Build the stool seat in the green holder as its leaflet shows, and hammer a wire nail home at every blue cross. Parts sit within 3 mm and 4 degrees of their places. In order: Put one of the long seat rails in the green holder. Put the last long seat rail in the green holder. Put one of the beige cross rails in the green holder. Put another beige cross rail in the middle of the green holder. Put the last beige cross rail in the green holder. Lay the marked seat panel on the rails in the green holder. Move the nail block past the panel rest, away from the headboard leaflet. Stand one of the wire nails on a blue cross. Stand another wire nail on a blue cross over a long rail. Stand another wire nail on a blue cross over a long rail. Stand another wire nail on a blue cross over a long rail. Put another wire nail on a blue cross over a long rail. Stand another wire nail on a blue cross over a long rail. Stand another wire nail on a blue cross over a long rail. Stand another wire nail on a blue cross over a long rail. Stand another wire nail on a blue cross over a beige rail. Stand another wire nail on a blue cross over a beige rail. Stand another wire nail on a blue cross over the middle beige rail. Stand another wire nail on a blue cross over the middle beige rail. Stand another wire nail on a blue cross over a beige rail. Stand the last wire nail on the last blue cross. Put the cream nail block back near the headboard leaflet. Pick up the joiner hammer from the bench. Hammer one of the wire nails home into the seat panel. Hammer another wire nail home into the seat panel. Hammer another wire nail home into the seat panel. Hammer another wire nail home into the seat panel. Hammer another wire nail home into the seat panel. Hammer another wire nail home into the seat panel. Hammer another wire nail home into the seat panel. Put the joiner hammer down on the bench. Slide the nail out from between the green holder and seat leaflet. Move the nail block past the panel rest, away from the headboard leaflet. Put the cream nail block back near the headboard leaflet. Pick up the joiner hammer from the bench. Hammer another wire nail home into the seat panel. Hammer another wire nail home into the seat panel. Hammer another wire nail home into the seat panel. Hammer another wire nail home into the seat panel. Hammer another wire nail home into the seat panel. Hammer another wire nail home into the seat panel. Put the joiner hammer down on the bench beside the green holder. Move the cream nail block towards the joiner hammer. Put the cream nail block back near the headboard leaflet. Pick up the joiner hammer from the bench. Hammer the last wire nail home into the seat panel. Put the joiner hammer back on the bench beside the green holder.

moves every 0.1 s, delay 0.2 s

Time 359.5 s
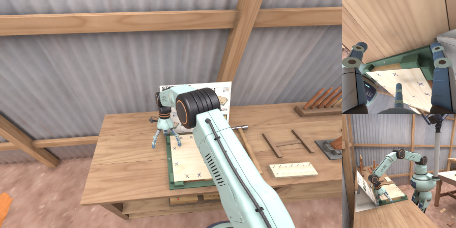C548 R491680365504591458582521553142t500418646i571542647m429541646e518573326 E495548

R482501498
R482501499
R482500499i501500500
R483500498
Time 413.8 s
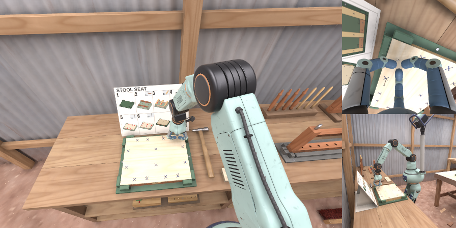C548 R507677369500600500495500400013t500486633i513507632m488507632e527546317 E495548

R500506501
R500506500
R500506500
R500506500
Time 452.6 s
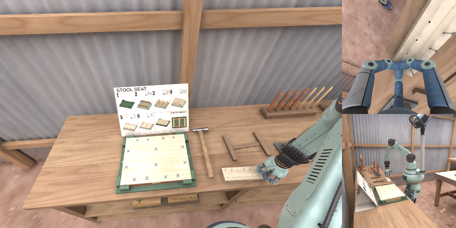C548 R618687321500600500494500600000t500495632i506503633m493503632e597541302 E495548

hold
Rt500514488i481489482m518490483
Rt500505496i493496495m507496495
Rt500499500i501500500m499500500
Rt500497500i503502500m497502500
Rt500495500i504503500m496503500
Rt500491500i506504499m494505500
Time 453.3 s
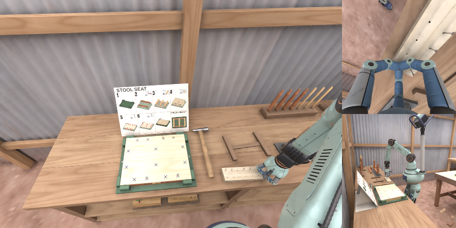C548 R618687321500600500494500600000t500495632i506503633m493503632e597541302 E495548

Rt500493500i504503500m496503501
Rt500496500
Rm500500501
hold
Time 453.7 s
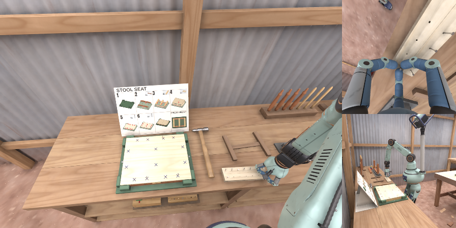C548 R618687321500600500494500600011t500487632i512507632m488507632e597541302 E495548

R500500501
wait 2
Rt500505500i496497500m505497499
hold
Rt500505500i496497500m505497500
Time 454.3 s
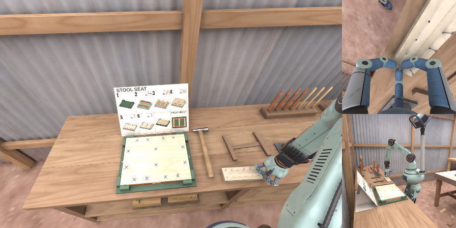C548 R618687321500600500494500600013t500486632i512507633m488507633e597541302 E495548

Rt500504500i495498500m504498500
Rt500504500i495498500m504498500
Rt500505500i495498500m504498500
Rt500506495i491495492m509494492
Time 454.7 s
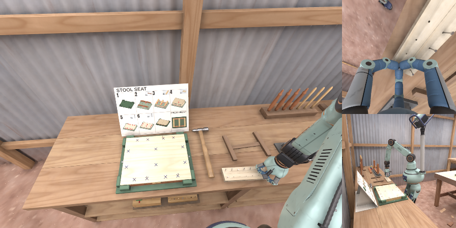C548 R618687321500600500494500600002t500491632i508504633m493504633e597541302 E495548

Rt500512489i482489481m518489481
Rt500517483i476486471m524487471
Rt500516485i478487474m523487474
hold
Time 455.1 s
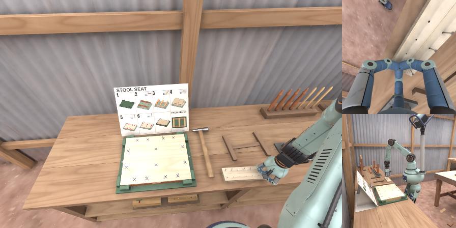C548 R618687321500600500494500600000t500494632i506504632m494503632e597541302 E495548

Ri478487475m523488475
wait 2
R500493500
R500485500
R500476499
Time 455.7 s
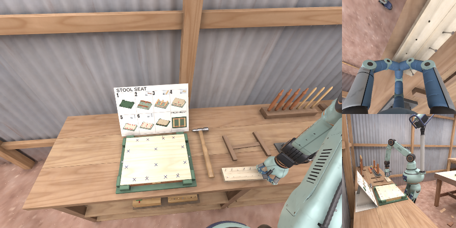C548 R618687321500600500494500600000t500494631i506503632m494503632e597541302 E495548

R499468500500499500500
R498457501500498500500
R493452503500495500500
R478465509500484500500
